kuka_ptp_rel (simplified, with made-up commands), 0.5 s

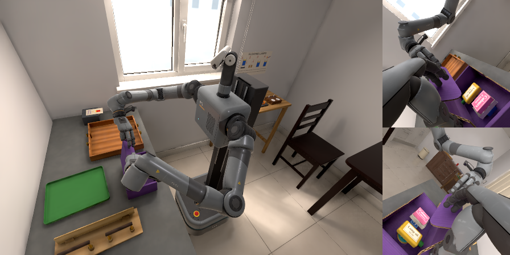R joints 39 55 -25 107 110 -73 -58, 535 -97 199, 11 32 -94, -18 94 30, 83, tips 15 -4 123, 28 95 125, 6 95 125, -13 40 67. L joints 38 51 -22 106 108 -76 -59, 535 95 197, 11 -34 -94, 21 93 -31, 80, tips 15 3 123, 28 -95 125, 6 -91 125, -13 -40 67. Torso joints 614. Base. Camera 571 631 860, -39 -68 -62, -90 43 9

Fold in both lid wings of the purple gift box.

R: PTP_REL {A1 -4.44, A2 -0.58, A3 1.58, A4 4.19, A5 -0.81, A6 7.73, A7 5.92}
R: GRIP(80.9)
R: SET_thumb({thumb_x 2.0, thumb_y 0.1, thumb_z 0.9})
R: SET_index({index_x 0.5, index_y 2.7, index_z 0.1})
R: SET_middle({middle_x 0.0, middle_y 2.1, middle_z 0.0})
L: PTP_REL {A1 -4.22, A2 -0.83, A3 1.40, A4 4.19, A5 -0.93, A6 7.17, A7 6.11}
L: GRIP(81.4)
L: SET_thumb({thumb_x 0.8, thumb_y 1.0, thumb_z 0.6})
L: SET_index({index_x 0.3, index_y -1.8, index_z 0.0})
L: SET_middle({middle_x 0.0, middle_y -6.9, middle_z 0.3})
